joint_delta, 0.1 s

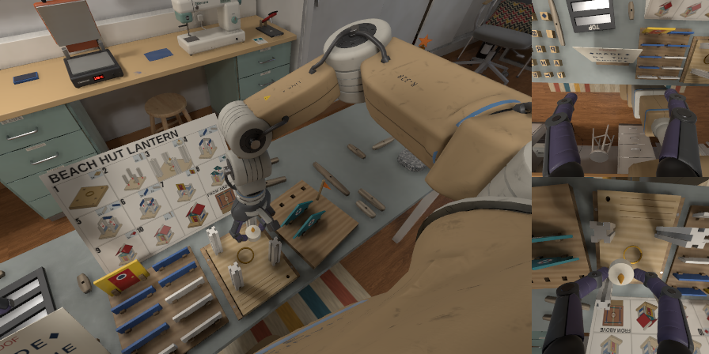R joints 89 28 -113 105 -67 -7 78, 348 -222 117, 0 0 -100, 5 100 0, 32, tips 0 -24 146, 0 25 146. L joints 121 31 -101 115 -84 26 -97, 345 222 344, 0 0 -100, 0 -100 0, 126, tips 0 75 146, 0 -74 147. Torso joints 603. Base. Head -38 48. Camera 79 -48 675, 52 -41 -75, -62 -79 0

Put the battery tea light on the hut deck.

R419450502413532457475485t500512497i500483495 L496501499502502496501500 T503 B500500500
